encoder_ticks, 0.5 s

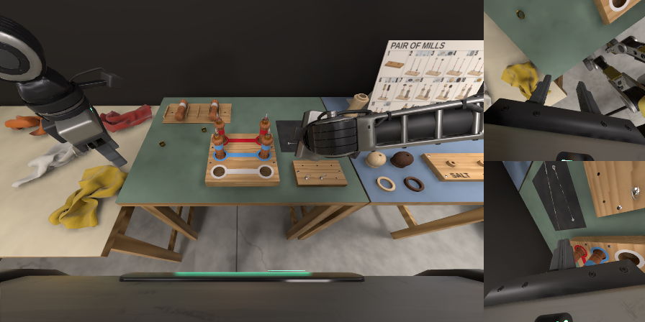R joints 91 47 -113 131 30 -79 -161, 450 -173 138, 70 -8 -71, -69 16 -70, 0. L joints 121 73 -118 127 97 -86 1, 339 290 197, 1 0 -100, -77 -64 0, 50. Torso joints 475. Base. Head 0 55. Camera 112 0 488, 57 0 -82, 0 -100 0
3088,2586,758,3541,2386,1145,212,0,3420,2882,703,3494,3154,1073,2065,50,475,0,0,2048,2048,2673

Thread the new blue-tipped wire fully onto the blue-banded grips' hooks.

2949,2441,623,3473,1816,965,335,0,3420,2882,703,3495,3154,1073,2065,50,475,0,0,2048,2048,2673
